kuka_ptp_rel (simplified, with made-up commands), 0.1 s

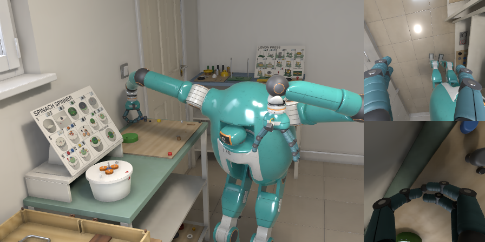R joints 142 105 99 62 57 63 -94, -82 -791 31, 0 -7 -100, -78 62 -5, 3, tips 0 -12 129, 12 11 131, -12 4 129. L joints 109 86 -57 117 -64 105 -28, 390 259 234, 0 0 -100, 0 -100 0, 126, tips 0 75 145, 12 -74 147, -12 -74 147. Torso joints 432. Base. Camera 1535 647 775, -78 -52 -33, -54 84 -5

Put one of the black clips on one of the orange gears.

R: PTP_REL {A1 -0.12, A2 -4.27, A3 -1.27, A4 5.18, A5 1.60, A6 0.54, A7 -1.54}
R: GRIP(0.0)
R: SET_index({index_x 0.0, index_y -0.2, index_z 1.0})
L: PTP_REL {A1 0.02, A2 0.01, A3 0.02, A4 0.05, A5 0.03, A6 0.00, A7 0.05}
